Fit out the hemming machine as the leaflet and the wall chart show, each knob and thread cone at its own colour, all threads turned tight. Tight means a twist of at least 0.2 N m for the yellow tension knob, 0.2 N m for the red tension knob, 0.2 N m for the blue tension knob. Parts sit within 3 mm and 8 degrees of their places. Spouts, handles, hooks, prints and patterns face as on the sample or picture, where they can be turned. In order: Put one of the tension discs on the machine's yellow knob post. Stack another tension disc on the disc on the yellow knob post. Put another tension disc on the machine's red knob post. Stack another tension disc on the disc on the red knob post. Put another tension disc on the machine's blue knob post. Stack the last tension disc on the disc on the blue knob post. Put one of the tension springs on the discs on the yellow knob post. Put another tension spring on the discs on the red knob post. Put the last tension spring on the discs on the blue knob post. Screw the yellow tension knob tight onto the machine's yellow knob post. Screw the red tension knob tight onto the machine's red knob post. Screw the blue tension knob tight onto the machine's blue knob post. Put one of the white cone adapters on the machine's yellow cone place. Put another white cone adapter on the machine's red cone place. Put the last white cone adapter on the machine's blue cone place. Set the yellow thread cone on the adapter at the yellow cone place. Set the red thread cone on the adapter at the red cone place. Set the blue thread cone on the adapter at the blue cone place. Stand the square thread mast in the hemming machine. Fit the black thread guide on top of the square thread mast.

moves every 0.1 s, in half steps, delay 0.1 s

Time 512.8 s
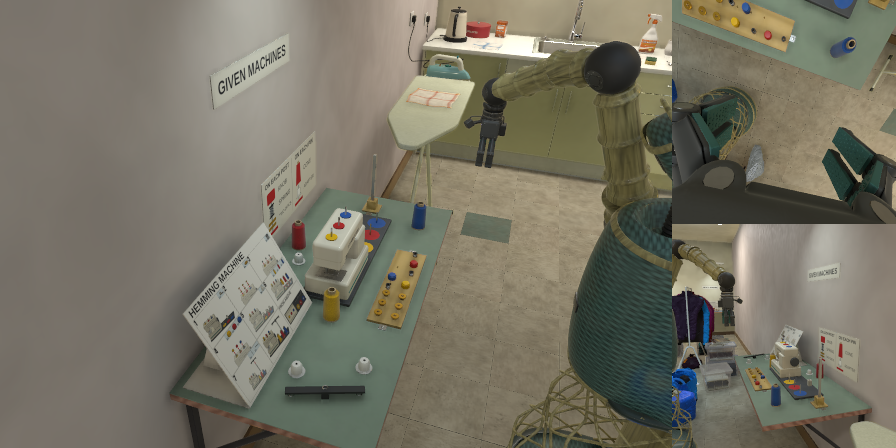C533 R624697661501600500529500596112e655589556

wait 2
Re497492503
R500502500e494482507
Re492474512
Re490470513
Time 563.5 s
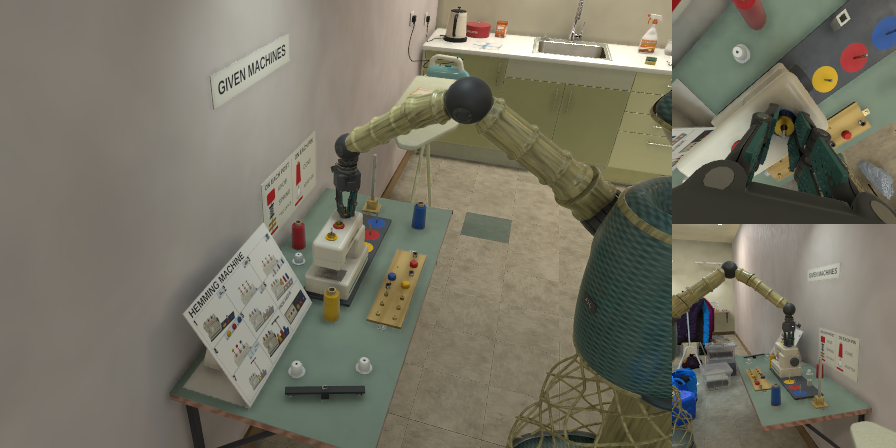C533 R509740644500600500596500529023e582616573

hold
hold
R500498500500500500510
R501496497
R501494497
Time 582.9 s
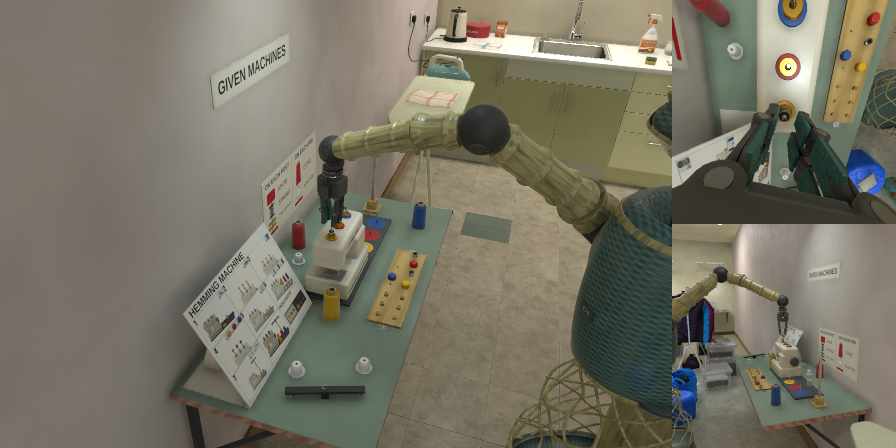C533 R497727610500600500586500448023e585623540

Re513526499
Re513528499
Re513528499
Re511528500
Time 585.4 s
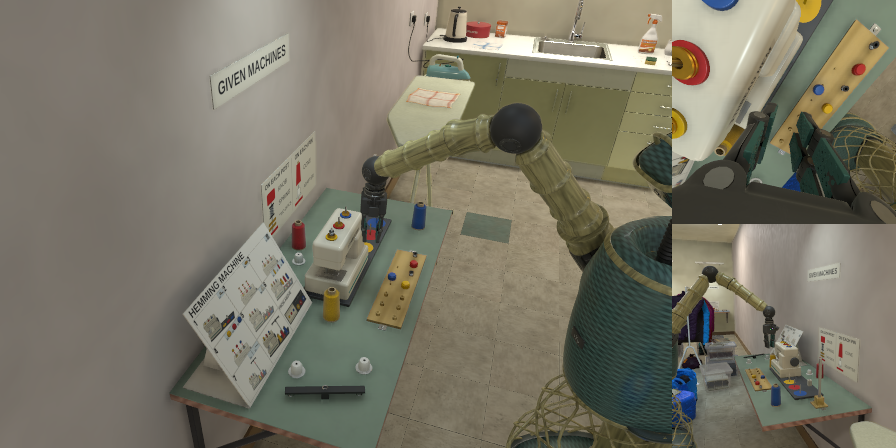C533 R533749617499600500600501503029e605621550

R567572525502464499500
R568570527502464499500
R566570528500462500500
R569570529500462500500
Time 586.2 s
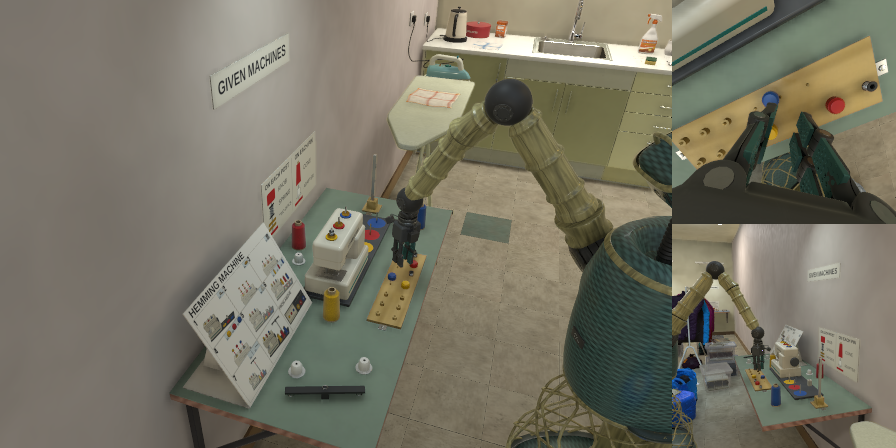C533 R563781628500600500583500556029e609620586

R534534514500482500500
R518516506502490499500
hold
hold
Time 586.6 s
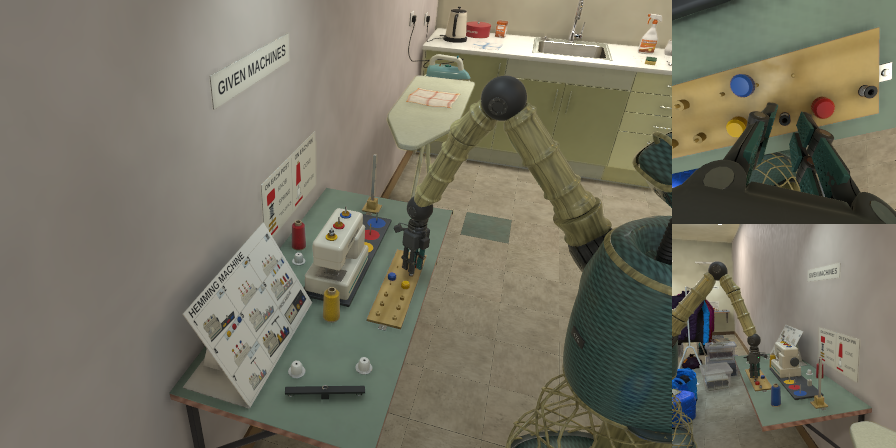C533 R569787631500600500575500566029e609621593

hold
hold
hold
R500522500
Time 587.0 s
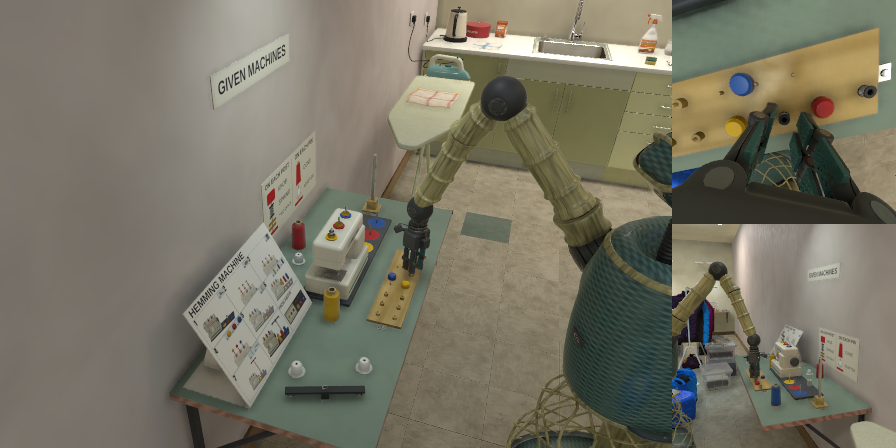C533 R569787631500600500575500566029e609621593

R499542503
R499538503
R500516500
hold
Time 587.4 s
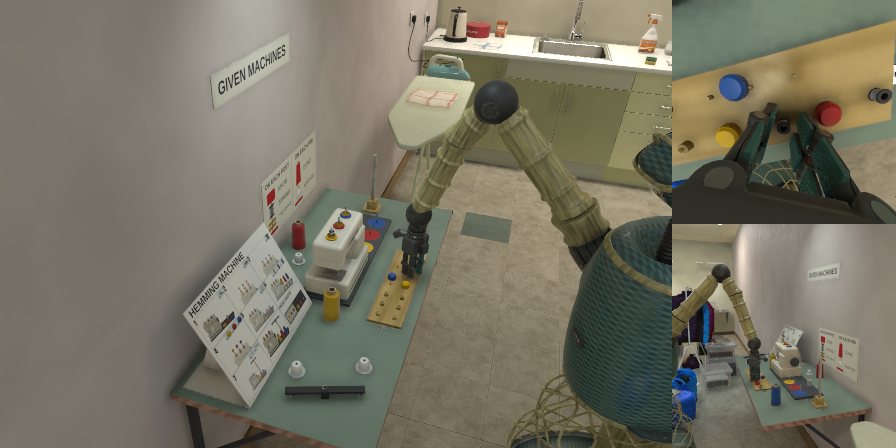C533 R569794632500600500575500566029e605625597

hold
R500502500500500500472
hold
hold
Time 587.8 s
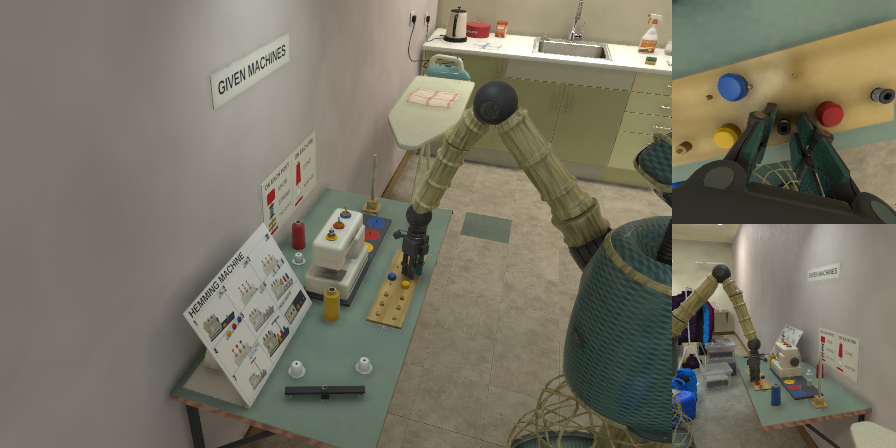C533 R569794632500600500575500566025e605626597

hold
R500496500
R500480500
R496458500
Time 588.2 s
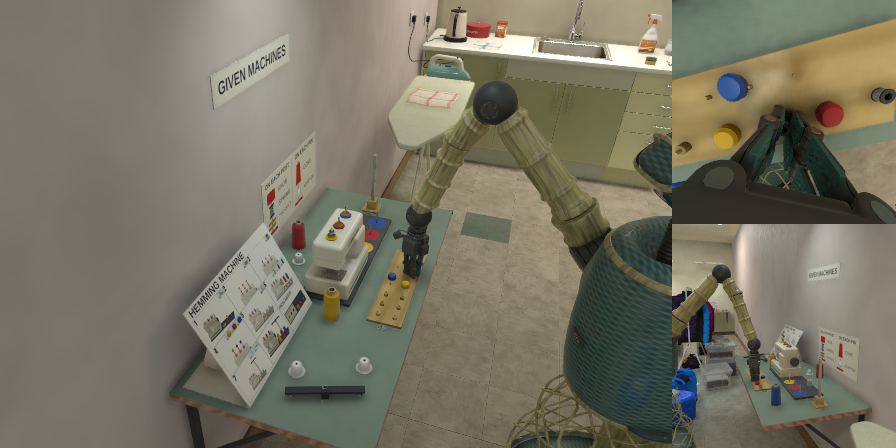C533 R569793632500600500575500566011e606624596

R478434501
R457418501
R446414501499500498500
R441414504e513480444
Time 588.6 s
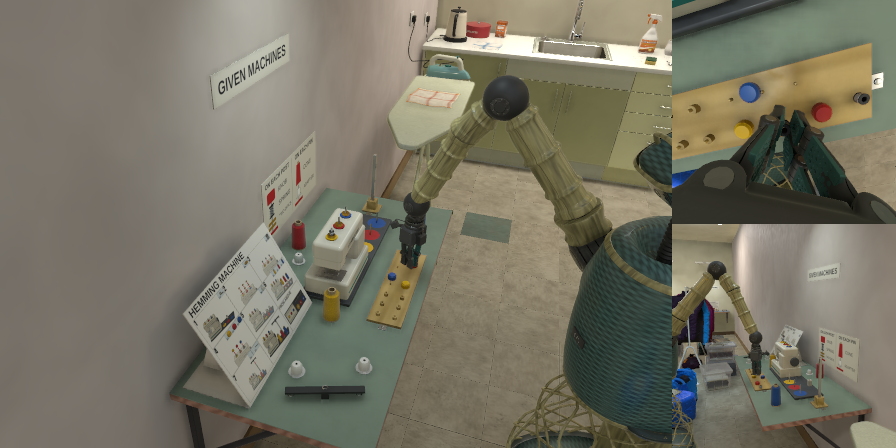C533 R564781632500600500575500566011e610619589

R440414506e509484450
R438414503
R435416502
R434418502
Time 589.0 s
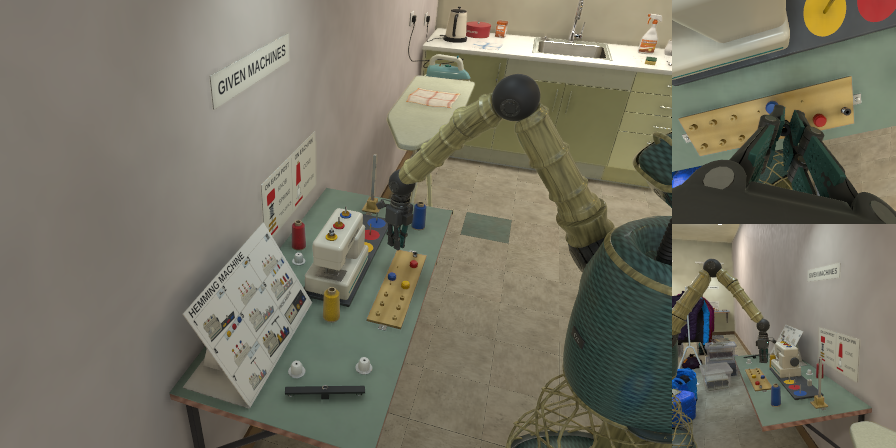C533 R549760633500600500576500566011e613615576

R434422502
R431422501
R428426498
R422430496
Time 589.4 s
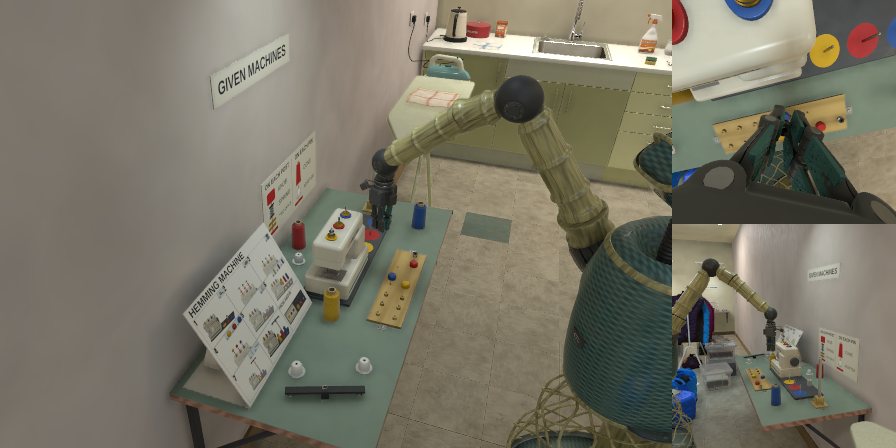C533 R534742633500600500576500565011e612615572

R419436493
R415446489
R410464482
R411484475
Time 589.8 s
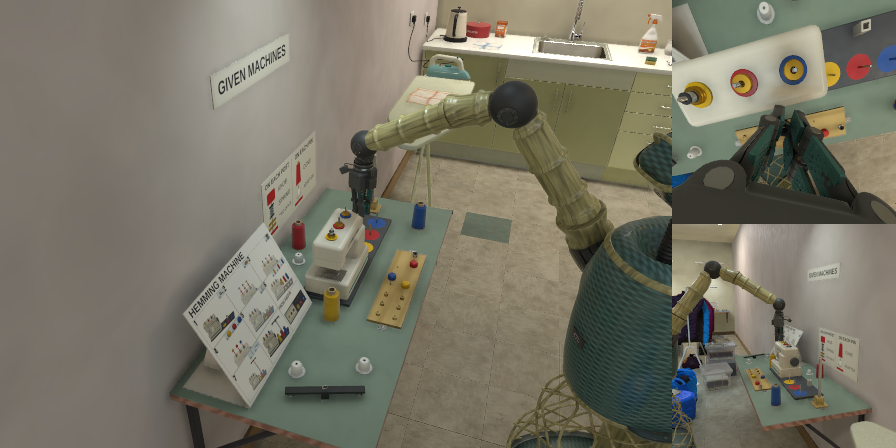C533 R516729632501600500576499566011e605620571

R431504475e459536491
R456512478e470526491
R479508487e485512496
hold
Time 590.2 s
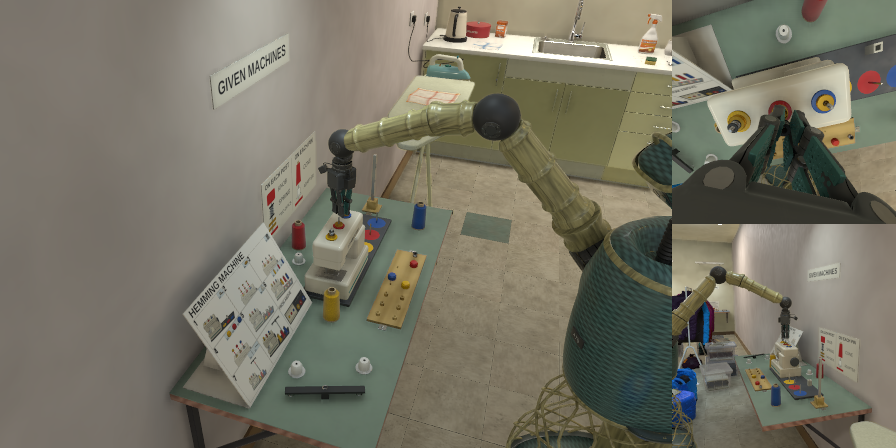C533 R503730627501600500576499565011e599626569

hold
R501502497
hold
R500500500
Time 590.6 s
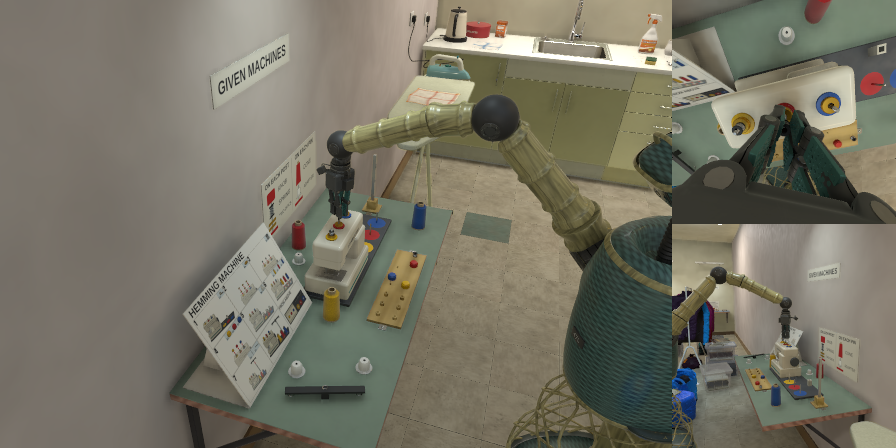C533 R503730627500600500576500565011e599626569

R501500502
R501506502
R502514499
R502520499
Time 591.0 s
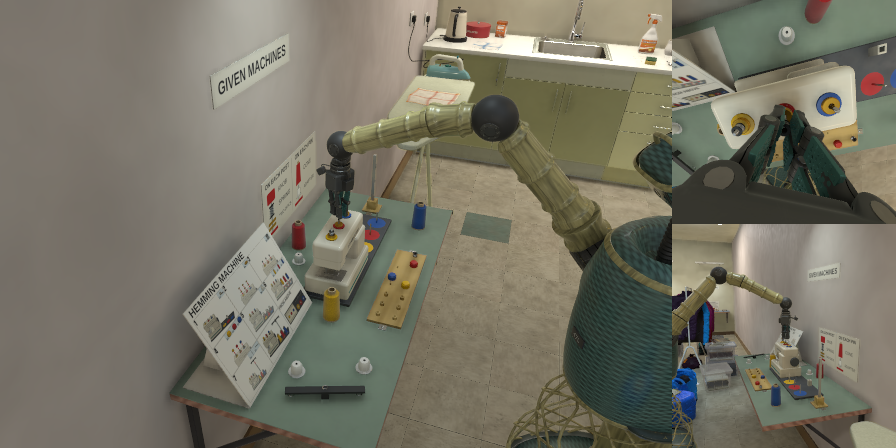C533 R503731627500600500576500565011e598626569

R500520500
R500516500
R502510499
R502504499
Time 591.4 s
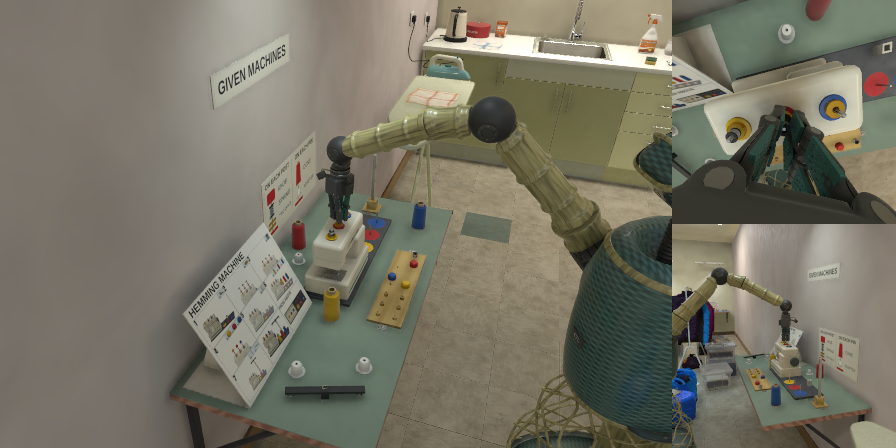C533 R503735627500600500576500565011e597627570

R500504500
R497500499
hold
R501498497
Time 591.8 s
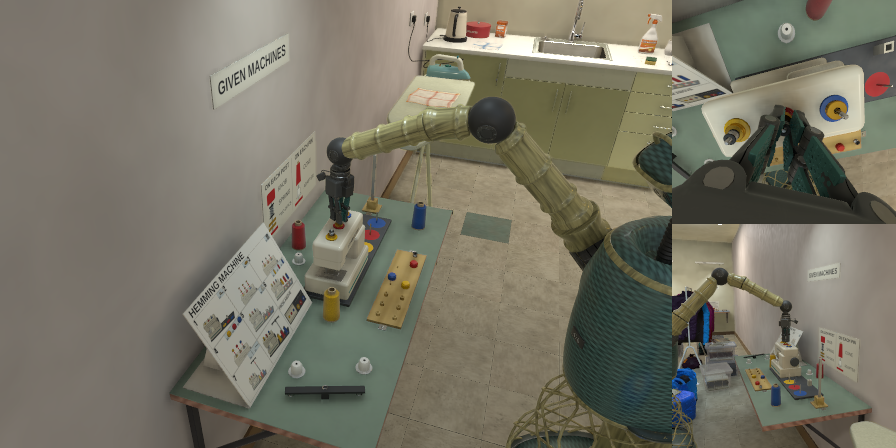C533 R503736627500600500576500565011e597628570

R501500497
R504500498
R503504501
R500510500
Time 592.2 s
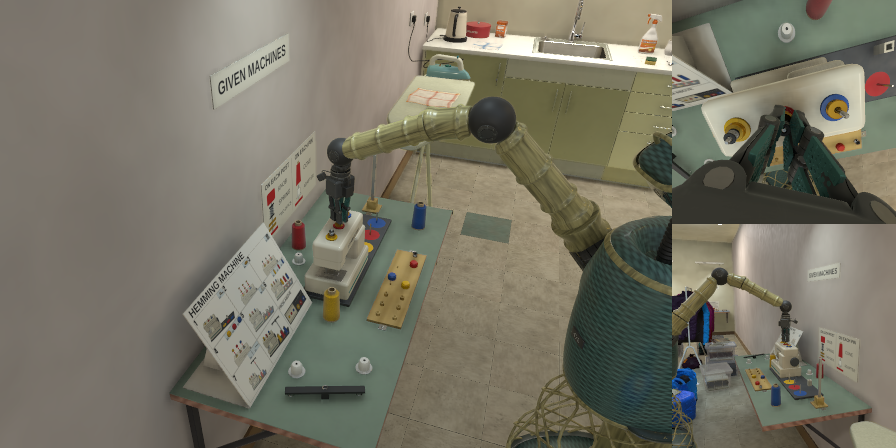C533 R503736627500600500576500566011e597627570

R499512498
hold
R500500500
hold
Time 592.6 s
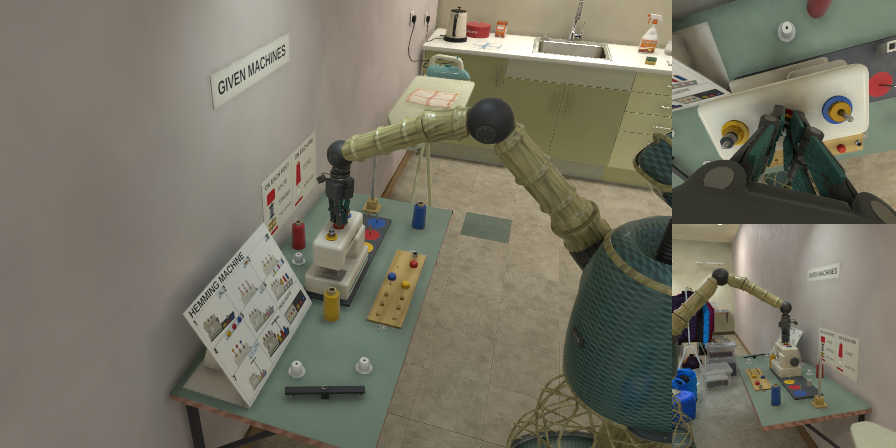C533 R503738627500600500576500565011e596628570

hold
R500498500500500500512
R502496499
R501492497
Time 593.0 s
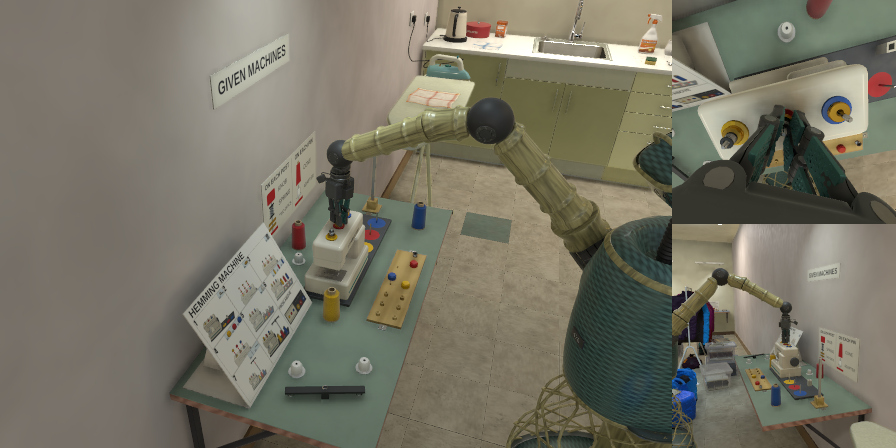C533 R503738627500600500576500565023e597628570

R501488497
R500474500
R503460501
R515460511500498500500
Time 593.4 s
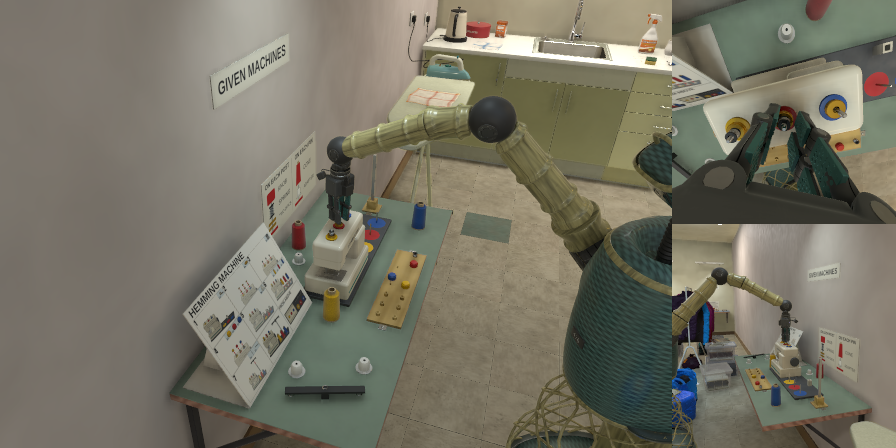C533 R503732627500600500576500566023e598626570

R534470523500494500500
R560486538500488500500
R582500545500486500505
R592520541500486500500e548466525
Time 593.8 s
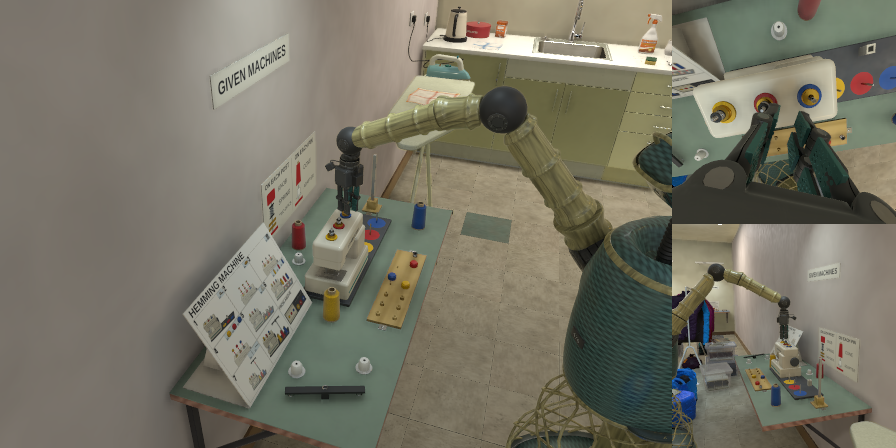C533 R515729634500600500571500571023e607619575

R591536535500484500500e541472526
R586554528500484500500
R584564527502484499500
R580570524501484497500
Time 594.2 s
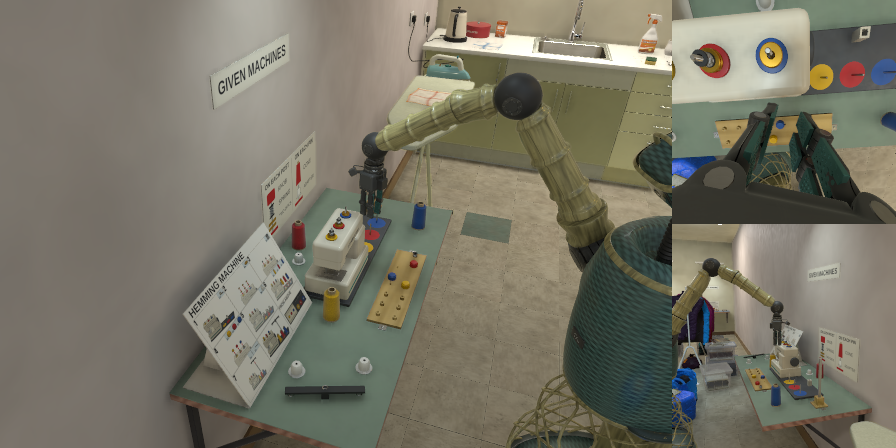C533 R534740641499600500561500579028e615614581

R574574521499486498500
R570578520500486500500
R570580522502484499500
R569578523502484499500
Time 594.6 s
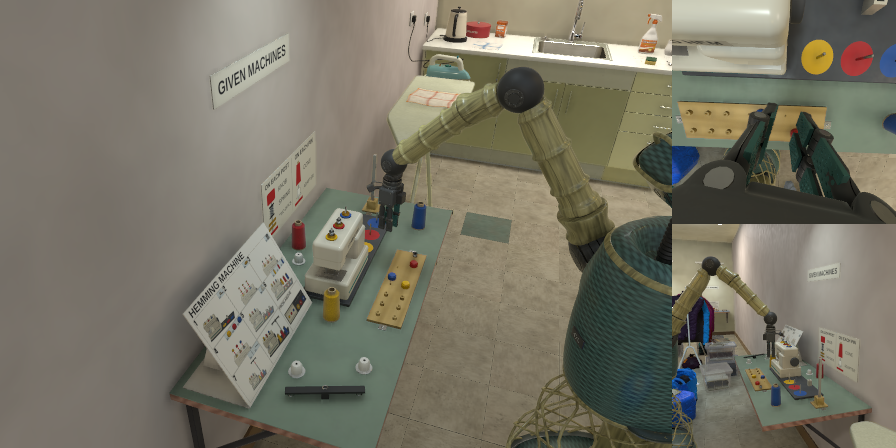C533 R550757646500600500552500586028e618614592

R566578526500484500500
R567578530500484500500
R567578534500484500500
R564574538502486499500
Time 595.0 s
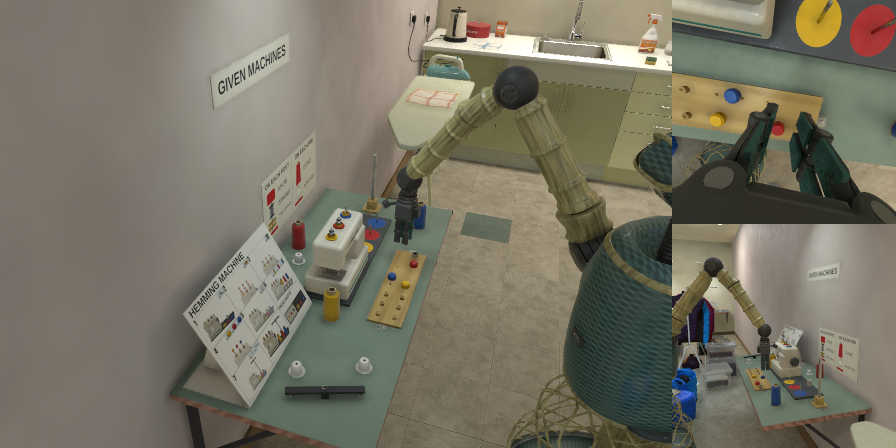C533 R565774652500600500541500591028e619618607

R560566539502486499500
R549552533500490500500
R534534524500494500500
R518514512502496499500
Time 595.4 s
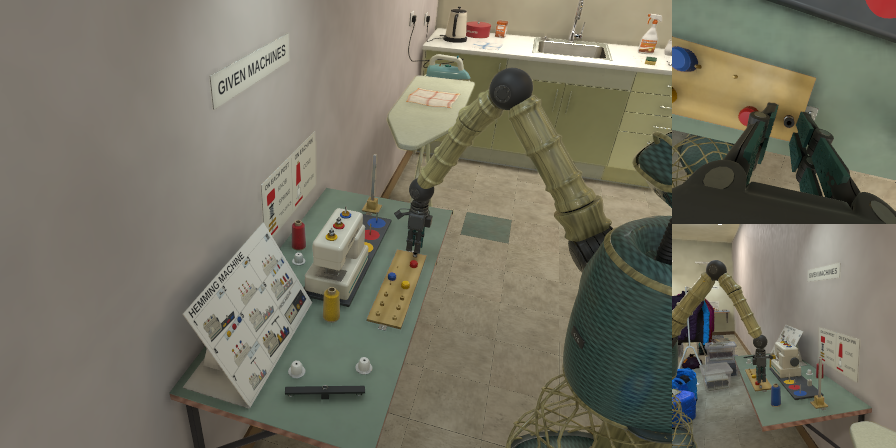C533 R575786660500600499534501594028e621624620

hold
R501498497
hold
R500502500
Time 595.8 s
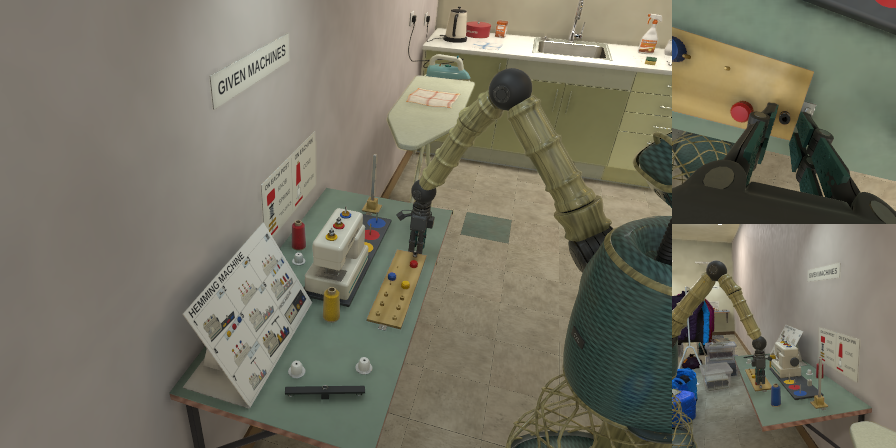C533 R576787660500600500533500594028e621624620

R498512501
R498522501
R500528500
R500528500
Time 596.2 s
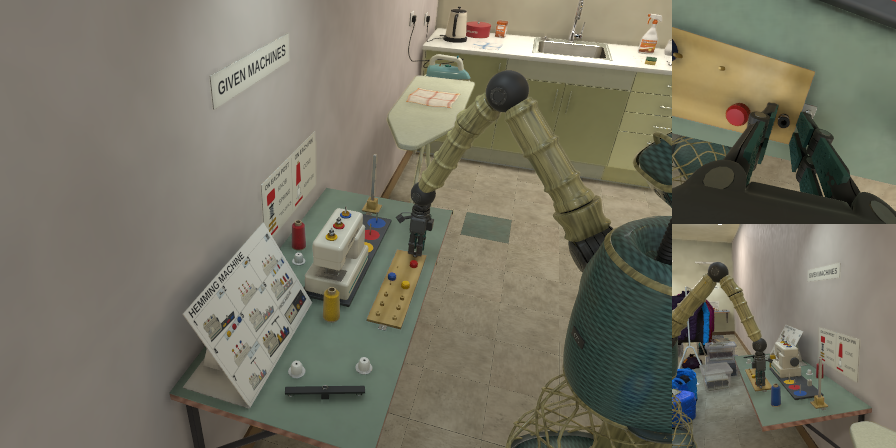C533 R576791660500600500533500594028e618626621

R499520498
R499508498
R502500499
R502498499500500500472
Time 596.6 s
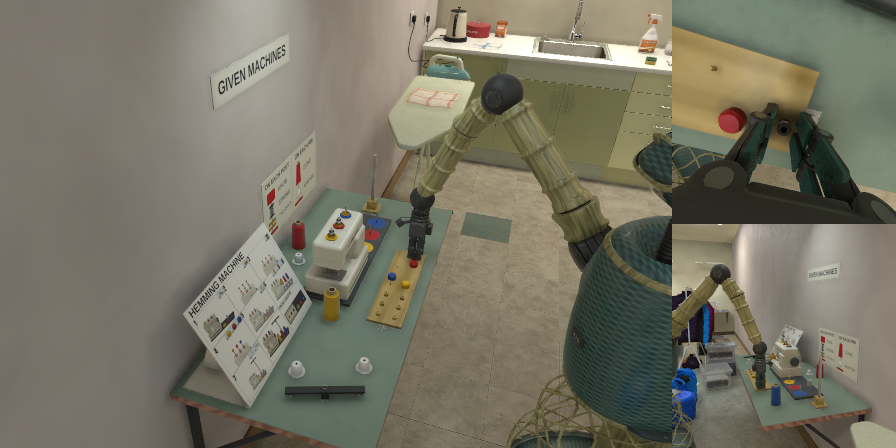C533 R576794660500600500533500594028e617628623

hold
hold
hold
R500496500
R500478500
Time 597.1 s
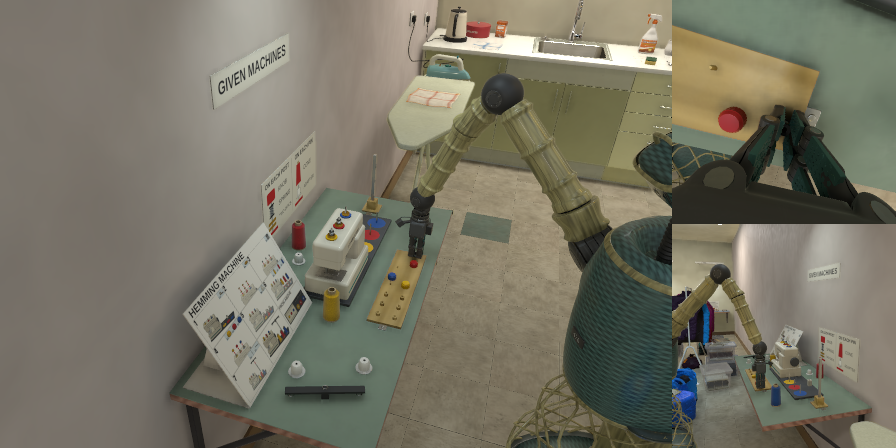C533 R576794660500600500533500594010e617628623

R497456499
R487430495
R470412491
R451410488
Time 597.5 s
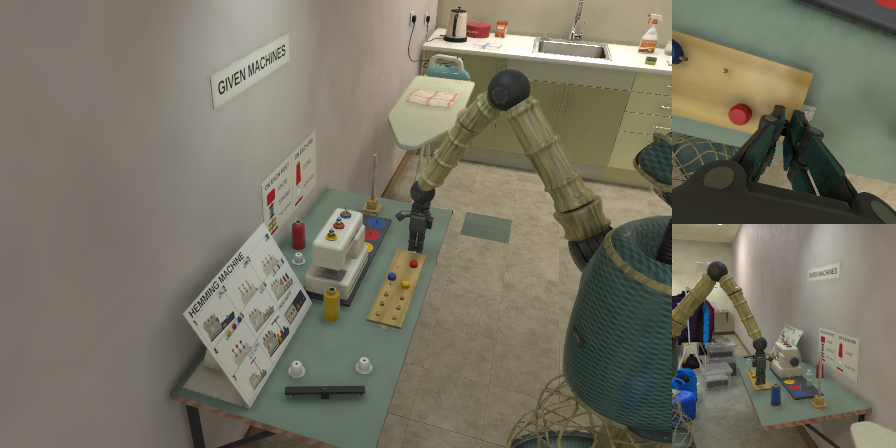C533 R574783660500600500533500594010e622621616

R437416486
R430420484
R428422483
R429422482
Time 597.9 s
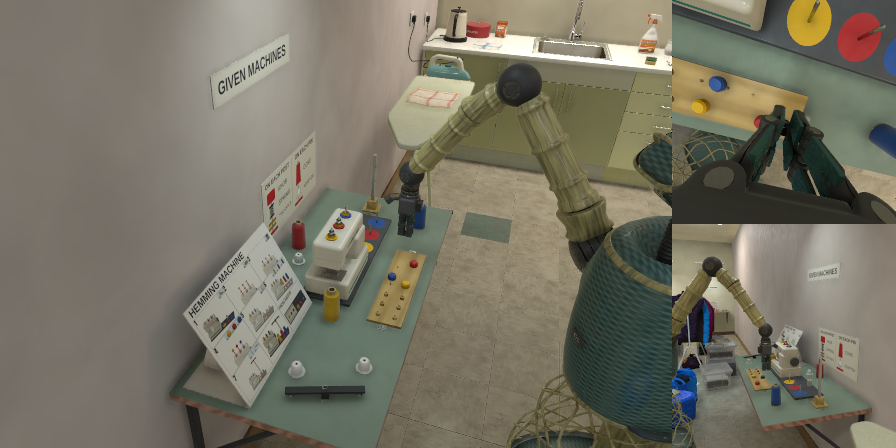C533 R560764657501600500533499594010e623616605

R429420482
R429420482498500501500
R427422481e488496468
R427424481e483500466
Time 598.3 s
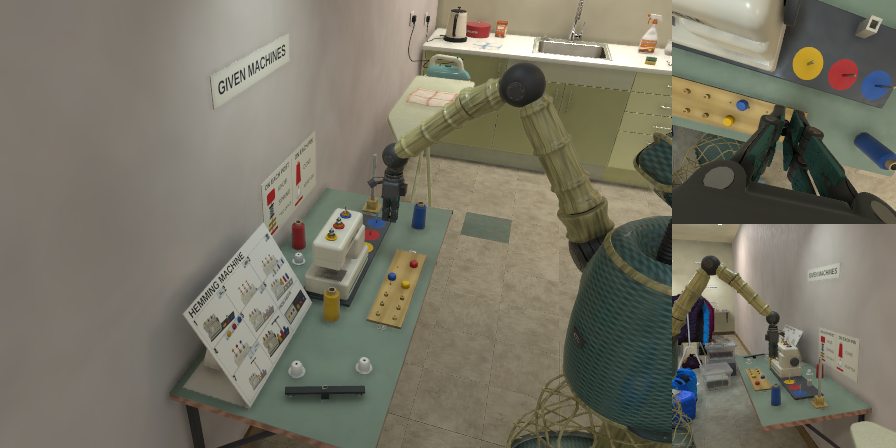C533 R544747654500600500533500594010e621614598

R424426480
R421432477
R416440477
R414462476
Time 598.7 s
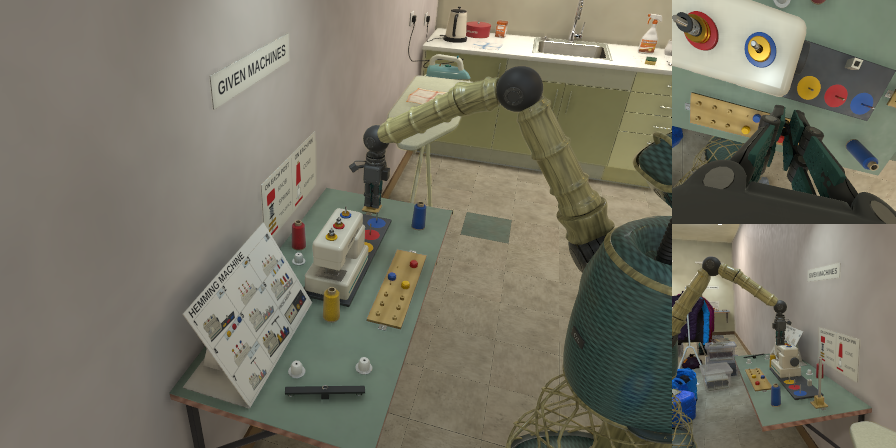C533 R527731649500600500533500594010e615616592

R413484474
R430506480
R452516486
R479512492
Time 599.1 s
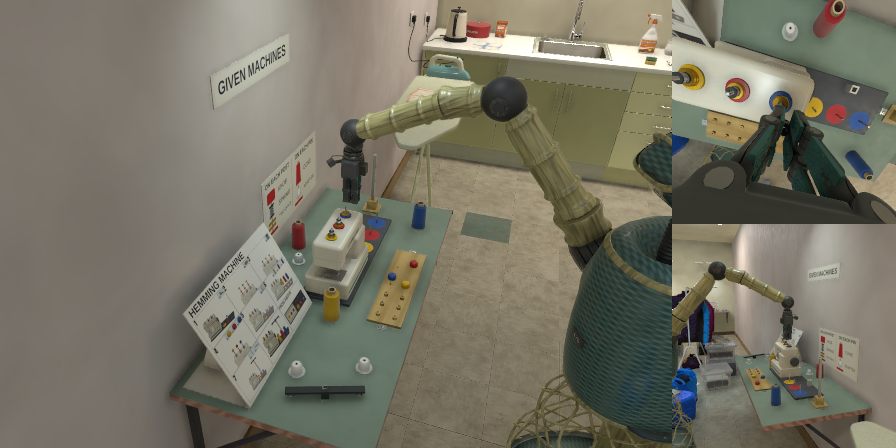C533 R510729645501600500533500594010e606623590

hold
hold
R501500497
hold
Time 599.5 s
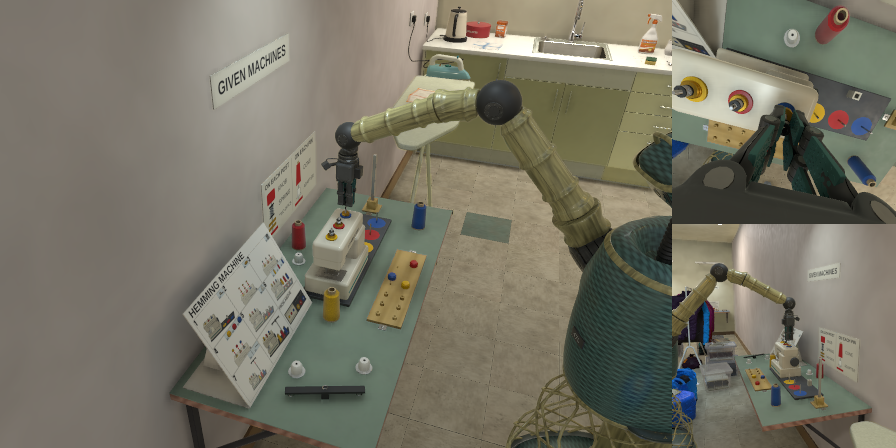C533 R509730644500600500533500594010e606623590

R501504502
R501508502
R500516500
R500522500
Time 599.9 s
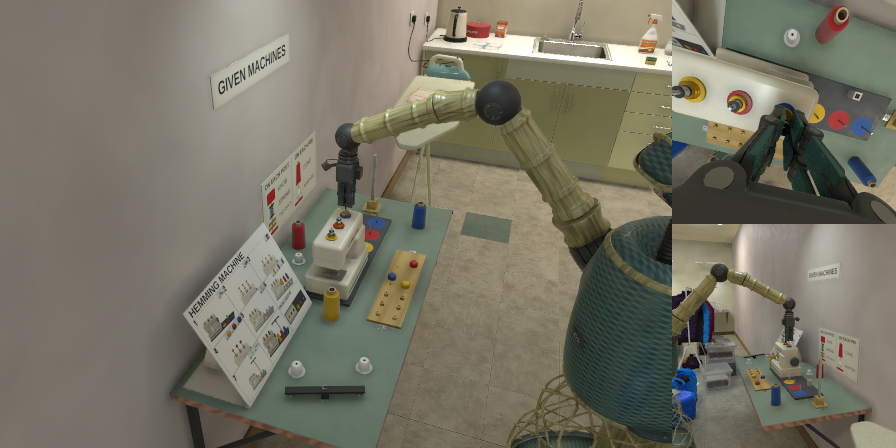C533 R509732644500600500533500594010e605624591

R500520500
R500512500
hold
R500506500
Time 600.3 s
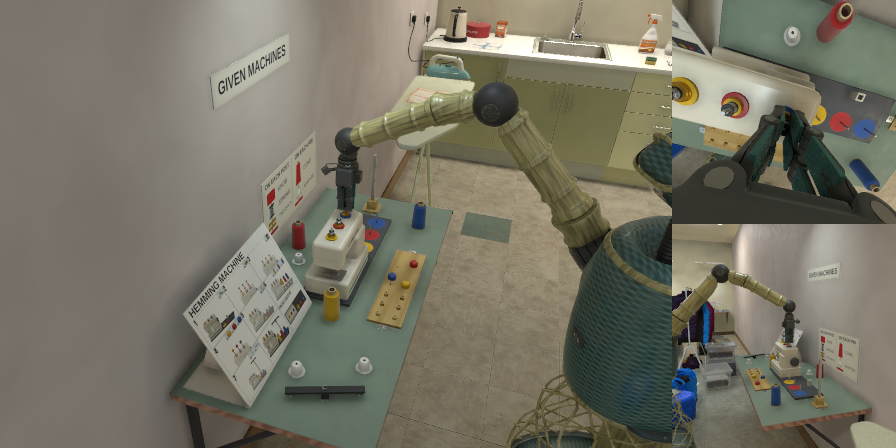C533 R509735644500600500533500594010e604625591

hold
R497506499
R499508498
R501508497
hold
R501510497
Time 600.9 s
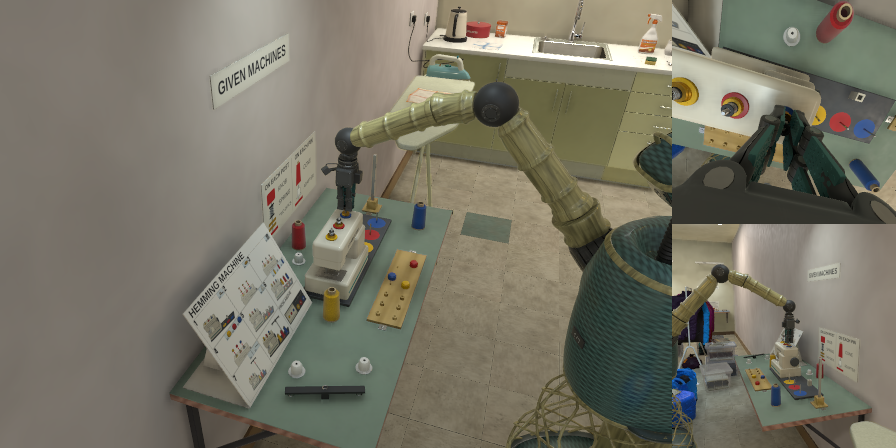C533 R509735644500600500533500594010e604625591

R499510498
R500510500
hold
hold
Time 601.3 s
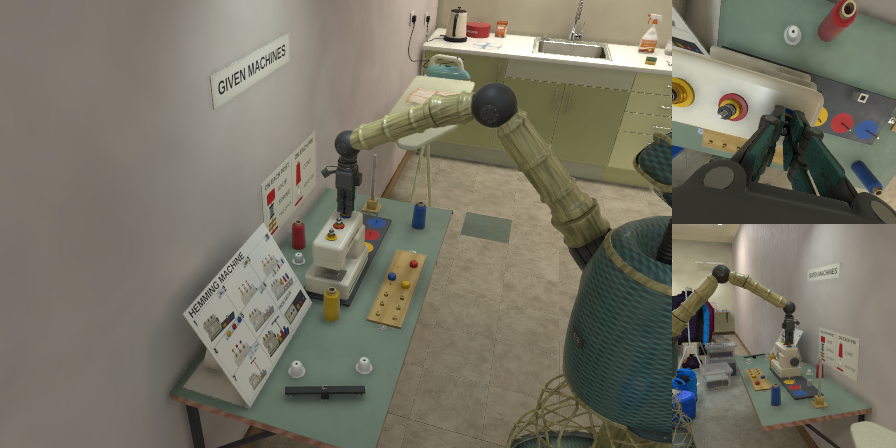C533 R509738644500600500533500594010e603626592

hold
hold
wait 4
R502496499500500500513
hold
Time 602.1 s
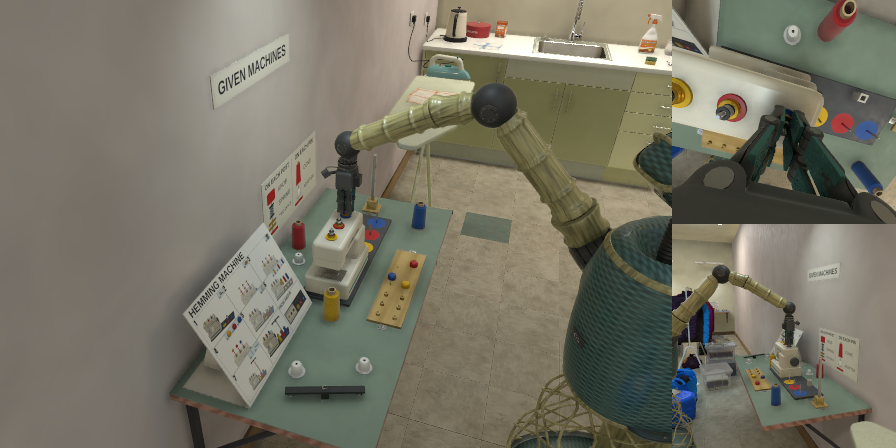C533 R509738644500600500533500594012e603625592

R499494498
R499488498
R502474499
R506460498500498500500
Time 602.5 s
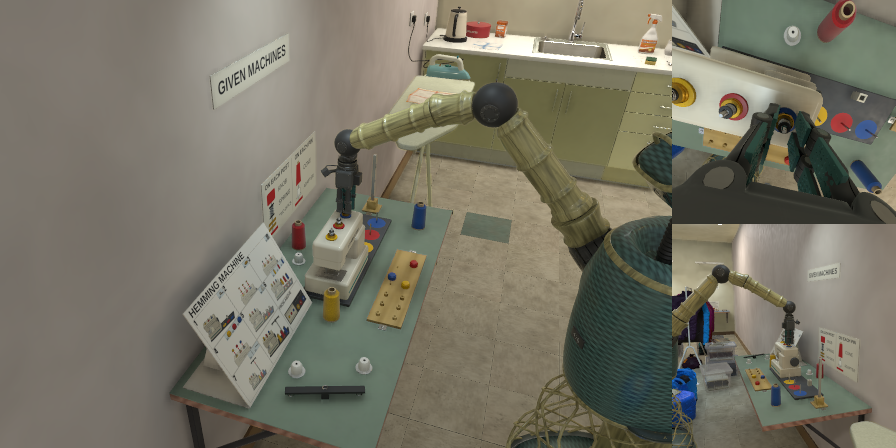C533 R509735644500600500533500594024e604625591

R521462493500486500500
R541476489500474500500
R566492482500458500500
R585508475500446500513
